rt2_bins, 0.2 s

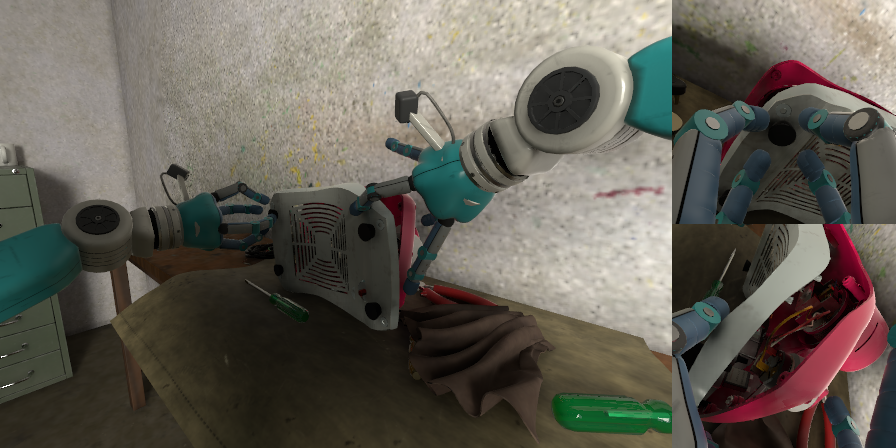R 484 290 161, 19 85 -50, 92 -33 -21, 94, tips 0 -54 123, 95 0 110, 0 54 123, -92 0 112. L 438 512 138, 99 -13 1, -3 -15 99, 32, tips 0 23 123, 22 0 123, 0 -23 123, -23 0 123. Head 44 12. Camera 146 65 234, 70 68 -21, 69 -72 0

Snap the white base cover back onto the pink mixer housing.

0 128 127 128 128 128 128 65 128 128 128 128 128 128 128 128 128 128 128 128 134 127 128 128 128 128 203 128 124 126 123 128 126 128 133 126 133 128 126 128 128
